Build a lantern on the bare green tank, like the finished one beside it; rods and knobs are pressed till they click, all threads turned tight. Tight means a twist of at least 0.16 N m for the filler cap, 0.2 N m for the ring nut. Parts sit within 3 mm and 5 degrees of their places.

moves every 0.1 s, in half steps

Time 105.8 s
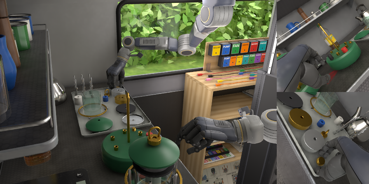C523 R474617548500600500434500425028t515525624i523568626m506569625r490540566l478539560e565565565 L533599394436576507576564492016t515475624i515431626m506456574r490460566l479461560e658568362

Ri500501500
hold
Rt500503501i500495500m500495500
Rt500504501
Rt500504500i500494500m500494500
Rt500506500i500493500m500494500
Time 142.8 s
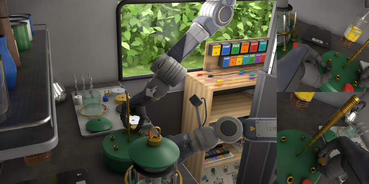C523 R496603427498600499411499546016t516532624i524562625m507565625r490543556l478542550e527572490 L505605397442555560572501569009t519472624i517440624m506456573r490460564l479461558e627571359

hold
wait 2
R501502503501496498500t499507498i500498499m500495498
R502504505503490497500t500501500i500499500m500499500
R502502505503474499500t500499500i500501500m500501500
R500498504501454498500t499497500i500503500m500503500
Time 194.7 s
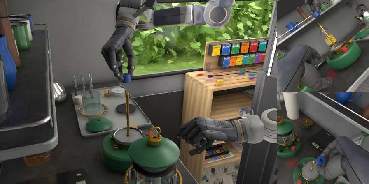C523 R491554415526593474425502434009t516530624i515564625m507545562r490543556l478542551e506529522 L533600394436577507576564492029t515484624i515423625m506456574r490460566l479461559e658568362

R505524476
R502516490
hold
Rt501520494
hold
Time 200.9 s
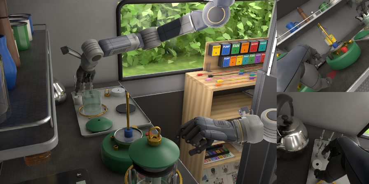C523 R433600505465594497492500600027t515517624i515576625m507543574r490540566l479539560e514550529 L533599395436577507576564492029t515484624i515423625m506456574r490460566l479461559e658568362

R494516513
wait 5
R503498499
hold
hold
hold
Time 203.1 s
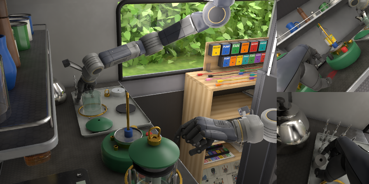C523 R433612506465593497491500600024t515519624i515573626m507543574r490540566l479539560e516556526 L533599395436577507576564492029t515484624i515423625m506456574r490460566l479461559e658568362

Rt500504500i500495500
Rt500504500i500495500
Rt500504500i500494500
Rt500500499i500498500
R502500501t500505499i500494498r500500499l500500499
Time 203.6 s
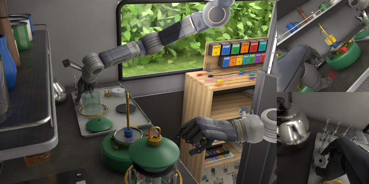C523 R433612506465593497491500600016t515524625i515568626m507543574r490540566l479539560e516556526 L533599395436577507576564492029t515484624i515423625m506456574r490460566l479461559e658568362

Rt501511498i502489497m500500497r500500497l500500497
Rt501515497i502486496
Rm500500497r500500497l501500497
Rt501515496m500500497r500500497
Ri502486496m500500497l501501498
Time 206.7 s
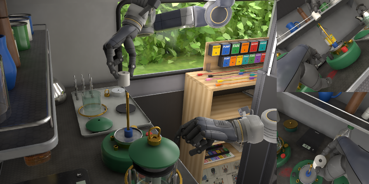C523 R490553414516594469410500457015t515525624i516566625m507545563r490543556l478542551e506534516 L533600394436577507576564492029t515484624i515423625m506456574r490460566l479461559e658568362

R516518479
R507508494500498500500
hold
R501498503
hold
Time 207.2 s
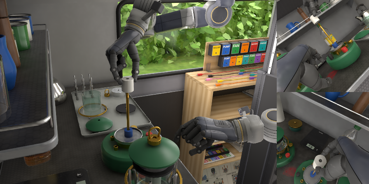C523 R492555411517594469411501454015t515525624i516566625m507545563r490543556l478542551e506535514 L533599395436577507576564492029t515484624i515423625m506456574r490460566l479461559e658568362

hold
hold
R501500503
hold
hold
R501498503
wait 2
R501498503499500502500
R502500505498500504500
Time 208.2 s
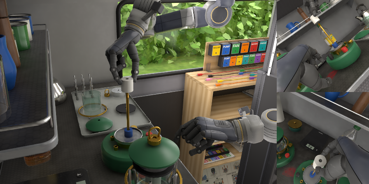C523 R491555412516594469411500454015t515525624i516566625m507545563r490543556l478542551e506535514 L533599395436577507576564492029t515484624i515423625m506456574r490460566l479461559e658568362

R502504505
R501508503
R502512501
R502520501
R504544502e506520507
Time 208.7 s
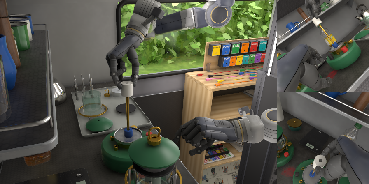C523 R491558412515594468411499454015t515525624i516566625m507545563r490543556l478542551e507538515 L533599395436577507576564492029t515484624i515423625m506456574r490460566l479461559e658568362

R504568502e510532511
R501576503
R501578503
R501580503t502514496i501486496
R502574501e515536505
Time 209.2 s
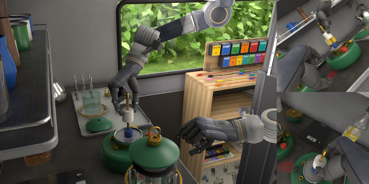C523 R491582412515594468411499454015t516525624i515566625m507545563r490543556l478542551e511549518 L533600395436577507576564492029t515484624i515423625m506456574r490460566l479461559e658568362

R502550501e509520504
R501526503
R501512503
R501506503
hold
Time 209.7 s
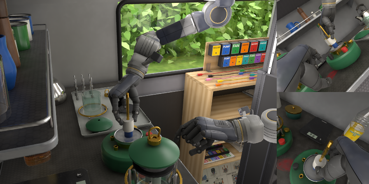C523 R491588412515594468411499454015t516525624i515566625m507545563r490543556l478542551e513553519 L533599395436577507576564492029t515484624i515423625m506456574r490460566l479461559e658568362

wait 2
R502498501500498500500t500507499i501493499
Rt501500500i500499500
Rt500498500i500501500
R502496501500502500500t500497500i500503500
R502490501t500497500i500504500
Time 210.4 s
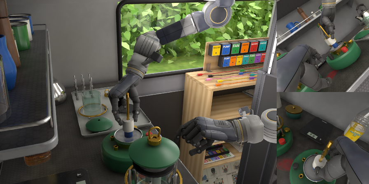C523 R491588412515594468411499454018t517523624i515568625m507545563r490543556l478542551e513553519 L533599395436577507576564492029t515484624i515423625m506456574r490460566l479461559e658568362

R502482501t499494500i500508500m500499503r500499502l500499501
R502476501t499496500m500499507r500496504l501497503
R501472503m500498507r500499505l501498505
R503482503t499499500m500500506r500499503
Rm499500505r500501504l500500502
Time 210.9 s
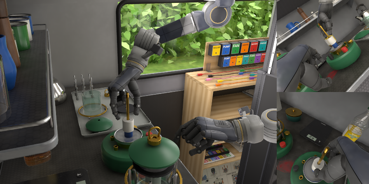C523 R491582412515594468411499454027t516518624i515576626m507543570r490541561l479539555e511551518 L533599395436577507576564492029t515484624i515423625m506456574r490460566l479461559e658568362

R502498501r500500503l500500502
Rm500500502r500501503
Rr500500502l500500502
Rt500497501i501504501m500500505r500499501
Rt500488502i503514502m499503522l501500502
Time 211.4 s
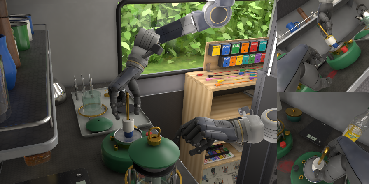C523 R491582412515594468411499454029t515517624i515577626m506543575r490541564l478539558e511551518 L533599395436577507576564492029t515484624i515423625m506456574r490460566l479461559e658568362

Rt500478500i506520500m498525542r500499501
Rt500476498i506523498m500549543
Rt500482497i506516497m501557527r500500501
Rt500491498m502536508r500500501
Rm501519500
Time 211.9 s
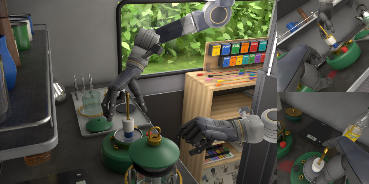C523 R491582412515594468411499454096t515488623i523606624m506601625r490540566l479539559e511551518 L533599395436577507576564492029t515484624i515423625m506456574r490460566l479461559e658568362

hold
R499496506t500504501i500496501m500495500
R488480525t500511501i500488501m500488500
R476464548501502503500t500513501i500487501m500488500e500478538
R461462575503510503500t500513500i500488500m500488500e504474553
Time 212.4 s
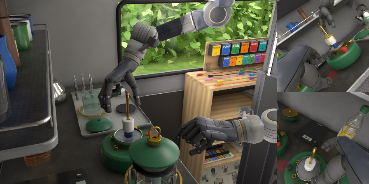C523 R488578417514594469411498455082t515498624i524595626m506595625r490540566l479539559e512548523 L533599394436577507576564492029t515484624i515423625m506456574r490460566l479461559e658568362

R453470593505516502500t500512500i500489500m500488500e512480560
R447478601507520503500t500513500i500489500m500488500e517486563
R446482603508522506500t500513500i500489500m500488500e521488560
R446488603509522504500t500511500i500489500m500488500e523490555
R445494605511522505500t500510500i500488500m500488500e525490551
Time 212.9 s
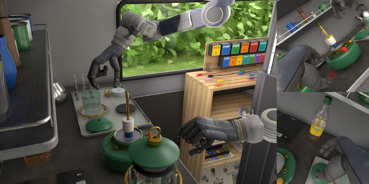C523 R471572448504596474403497475041t515518624i524575626m506574625r490540566l479539559e517544540 L533599395436577507576564492029t515484624i515423625m506456574r490460566l479461559e658568362

R445498605511522505500t500509500i500489500m500495500e525490547
R446500603509522504500t500508500i500494500m500495500e525490542
R446502603510524502500t500503500i500497500m500497500e523490537
R445504605510524502500i500498500m500499500e522492530
R445506605512522503500t500505499i500496499m500497499r500500499l500500499e519490526
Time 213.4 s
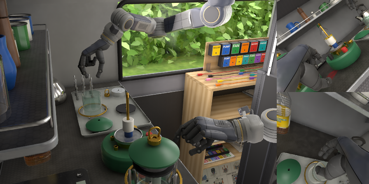C523 R456573474497598482400496494026t515526624i524567626m506567625r490540566l479539559e524542552 L533599395436577507576564492029t515484624i515423625m506456574r490460566l479461559e658568362

R446508603512522503500t500503499i500498499m500498499r499500500l500499500e515492520
R445512600510524502500t500501500i500501500m500499500r499500500l500500501e512494517
R445514600510524502500r500500501l500500501e508496510
R446518603511522501500e506496507
R447520601511522501500t500499500e501494503
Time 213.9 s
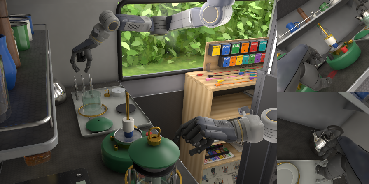C523 R438578506493600494402494518023t515528624i524566625m506566625r490540566l479539560e527540556 L533599395436577507576564492029t515484624i515423625m506456574r490460566l479461559e658568362

R448524595510522502500e495494498
R454528587508522502500
R461528575506516501500
R468528560506510501500
R476530542504506500500
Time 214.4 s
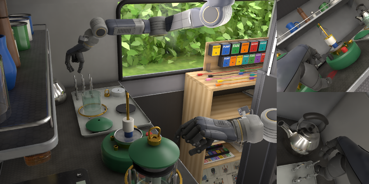C523 R427585526493600502405493531024t515527624i524566625m506566625r490540566l479539560e526541555 L533599395436577507576564492029t515484624i515423625m506456574r490460566l479461559e658568362

R486526526
R494514513
R500502504
hold
hold
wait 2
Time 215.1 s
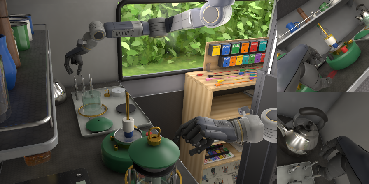C523 R424589530493600502406492532024t515527624i524566625m506566625r490540566l479539560e526542554 L533599395436577507576564492029t515484624i515423625m506456574r490460566l479461559e658568362

R503496497
hold
hold
hold
R503528497e500508496
R504558495e502520492
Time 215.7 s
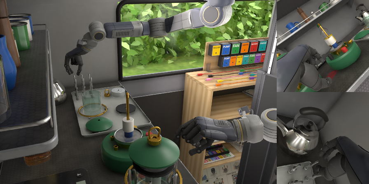C523 R425592530493600503406492532024t515527624i524566625m506566625r490540566l479539560e526543554 L533599395436577507576564492029t515484624i515423625m506456574r490460566l479461559e658568362

R503560497
R503546499
R503530499
R504516502
hold
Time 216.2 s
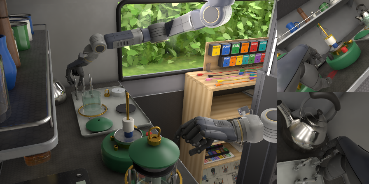C523 R425604529493600502406492532024t515527624i524566625m506566625r490540566l479539560e526548552 L533599395436577507576564492029t515484624i515423625m506456574r490460566l479461559e658568362

hold
R503498499
hold
Rt500504500i500496500m500496500
Ri500495500
Rt500504500i500495500m500495500
Rt500504500i500495500m500495500
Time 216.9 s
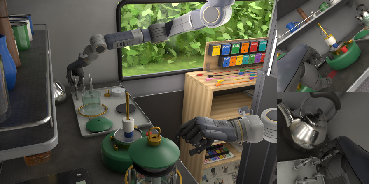C523 R425604530493600502406492532016t515531624i524562625m506562625r490540566l479539560e526548552 L533599395436577507576564492029t515484624i515423625m506456574r490460566l479461559e658568362

Ri500495500m500495500
Rt500504500i500494500m500495500
Rt500504500i500494500m500495500
Rt500504500i500494500m500495500
Rt500502499i500498499m500499499
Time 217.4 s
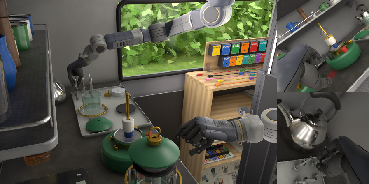C523 R425604530493600502406492532006t515534625i524555626m506556626r490540566l479539560e526548552 L533599395436577507576564492029t515484624i515423625m506456574r490460566l479461559e658568362

Rt501508497i499497498m500497498r500500498l500500498
Rt501514495i498495497m500495497r500500497l501500497
Rt501514495i498494497m500494497r500500497
Ri498493498m499493497r500500497l501501497
Rr500500497
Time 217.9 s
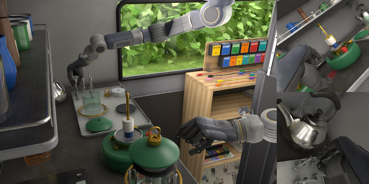C523 R425604530493600502406492532004t515536624i524555625m506556625r490540563l479539557e526548552 L533599395436577507576564492029t515484624i515423625m506456574r490460566l479461559e658568362

Ri498492497r500500497l500500498
Rt501512496r500500497l500500498
hold
R503496499r500501497l500501498
R503490499
R503482499
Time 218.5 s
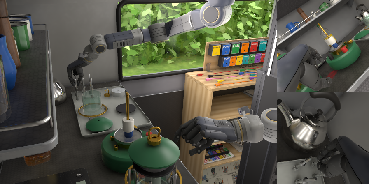C523 R425603529493600502406492532004t515536624i523554625m506555625r490541558l479540553e526548552 L533599395436577507576564492029t515484624i515423625m506456574r490460566l479461559e658568362

R502474501i499493498r500501498l500501498
R502472501
hold
R503494499r499502499
hold
hold
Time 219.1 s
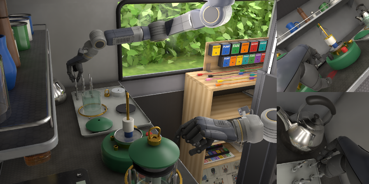C523 R425599530493600502406492532003t515536624i524554626m506555625r490543556l478542551e526546552 L533599395436577507576564492029t515484624i515423625m506456574r490460566l479461559e658568362

R505466498e497478507
R509430495
R516406485500496500500
R525396474500494500500
R535394463500492500500e500454515
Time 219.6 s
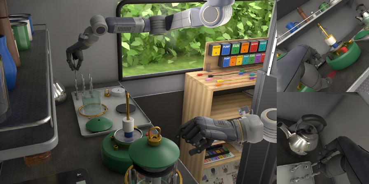C523 R428580526492600502405492530003t515536624i524554626m506555625r490543556l478542551e526538556 L533599395436577507576564492029t515484624i515423625m506456574r490460566l479461559e658568362

R542400451500492500500e499452513
R552410440500492500500e498458508
R559420433500490500500
R565430426500490500500
R568440419499490497500e485468489
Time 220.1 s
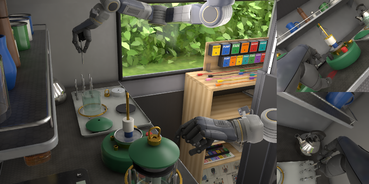C523 R440558512491600502403491522003t515536624i524554626m506555625r490543556l478542551e526528558 L533599395436577507576564492029t515484624i515423625m506456574r490460566l479461559e658568362

R570450413499490497500e483466485
R571458412500492500500
R573468408500492500500
R573476408499490497500e467482463
R574484406499490497500e465480456
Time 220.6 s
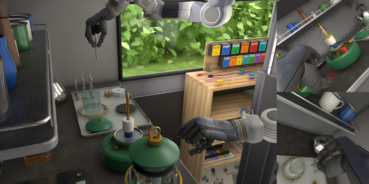C523 R462546485492600501401492513003t515536624i524554626m506555625r490543556l478542551e520521552 L533599395436577507576564492029t515484624i515423625m506456574r490460566l479461559e658568362

R572492405500490500500e463480446
R570500405500490500500e461486436
R571506403500490500500e462484430
R569512402500492500500e466464425
R568518404499492497500e473450424
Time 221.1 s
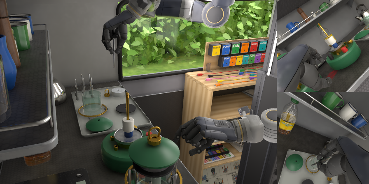C523 R481547458491600501400491504003t515536624i524554626m506555625r490543556l478542551e510514534 L533599395436577507576564492029t515484624i515423625m506456574r490460566l479461559e658568362

R565526407499490497500e478460419
R560534407500490500500e477488410
R556542407500490500500e480512399
R551550407498490499500e487524399
R545560411498492499500e493526409
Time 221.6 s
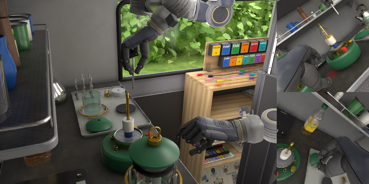C523 R498558432492600500400492495003t515536624i524554626m506555625r490543556l478542551e505512508 L533599394436577507576564492029t515484624i515423625m506456574r490460566l479461559e658568363

R540566417500492500500
R532570425500490500500
R523572431497492501500
R514568445497496501500e512536446
R509560460e510524458
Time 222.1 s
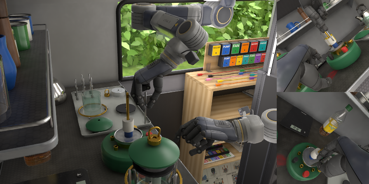C523 R506577411492600500401492488003t515536624i524554626m506555625r490543556l478542551e507522487 L533599394436577507576564492029t515484624i515423625m506456574r490460566l479461559e658568362

R504550478500498500500
R501540494t500512497i498493497
R501522503
hold
hold
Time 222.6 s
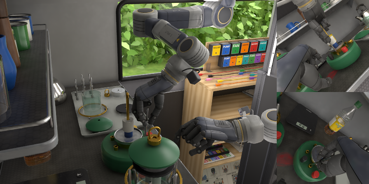C523 R506587408492600500401492487003t515536624i524553625m506555625r490543556l478542551e508526484 L533599394436577507576564492029t515484624i515423625m506456574r490460566l479461559e658568362

hold
hold
hold
R498498504
hold
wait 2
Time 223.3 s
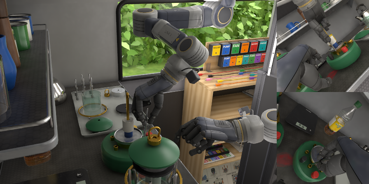C523 R506586408492600500401492487003t515536624i524553625m506555625r490543556l478542551e508526484 L533599394436577507576564492029t515484624i515423625m506456574r490460566l479461559e658568362

R499500502500500496500
R497500501502500492500
R497500501504500491500
R497502503504500491500
R499502502
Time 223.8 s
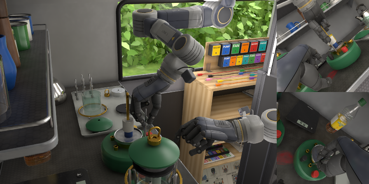C523 R505587408499600502401499487003t515536624i524553625m506555625r490543556l478542551e507527485 L533599394436577507576564492029t515484624i515423625m506456574r490460566l479461559e658568362

R501504503
R501504503
R501504503
R501504503
R501504503t501513495m500493496
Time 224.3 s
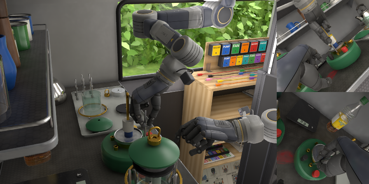C523 R505588408499600502401499487003t515536624i524553625m506555625r490543556l478542551e507527485 L533599394436577507576564492029t515484624i515423625m506456574r490460566l479461559e658568362

R501506503
R501506503
hold
hold
hold
R502500501500498500500t501506498i499497499m500497499
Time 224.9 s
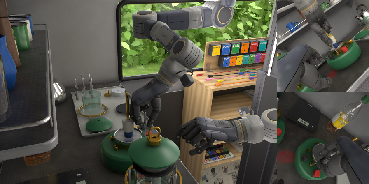C523 R505589408499600502401499487003t515536624i524553625m506555625r490543556l478542551e508528485 L533599394436577507576564492029t515484624i515423625m506456574r490460566l479461559e658568362

R502500501500496500500t500500501i500499500m500499500
R501500503500498500500t500499500i500502500m500502500
R501496503500502500500t500498500i500503500m500503500
R501486503t500497499i500504499m500504499
R501470503t500492500i501511500m500508500r500499502l500499501e499480497
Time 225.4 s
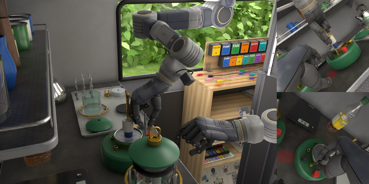C523 R505588408499600502401500486011t514532624i524557625m506559625r490543556l478541551e508528485 L533600394436577507576564492029t515484624i515423625m506456574r490460566l479461559e658568362

R503458503497502503500t500494500i500510500m500508500r501496503l501497503
R503450503496502505500r500499505l501498505
R507454508497500507500r500499504
R514462513497500507500r500501505l500500502
R522478519l500501503
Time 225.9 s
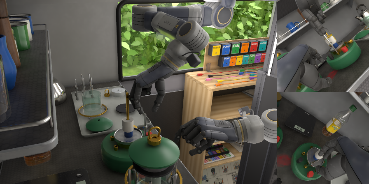C523 R507576409494600499401494487024t514527624i524566625m506566625r490541563l478539556e507522486 L533599394436577507576564492029t515484624i515423625m506456574r490460566l479461559e658568361

R528492521m501500500r500501503l500500504e496490505
R519500515r500500502l500500502e501492503
R506504507l500500501e500500500
R501508503r500499501l501500501e500506500
R500510500e501508498
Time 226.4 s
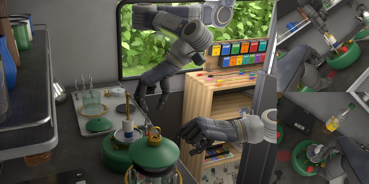C523 R510577411494600499401494487025t514527624i524566625m507566625r490541565l479539559e507521487 L533600394436577507576564492029t515484624i515423625m506456574r490460566l479461559e658568362

R502516501r500499501
R503522503
R505530504
R505536504
Ri501507503
